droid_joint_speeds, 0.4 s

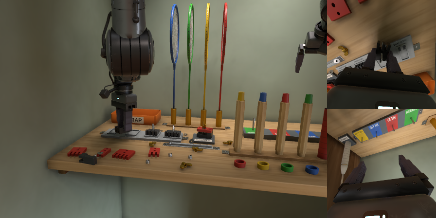R joints -2 19 0 123 -69 -79 88, 460 -256 268, 57 -8 -82, 16 99 2, 94. L joints -1 -1 19 87 14 -86 -70, 394 383 49, 0 0 -100, 60 80 0, 32. Torso joints 534. Base. Camera -450 80 318, 96 18 -22, 19 -98 1

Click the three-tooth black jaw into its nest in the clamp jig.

[0.00, -0.02, 0.01, 0.00, -0.02, -0.01, -0.01, 0.00, 0.33, -0.03, -0.16, -0.38, 0.77, 0.10, 0.67, 1.00, -0.001, 0.000, 0.000, 0.000]
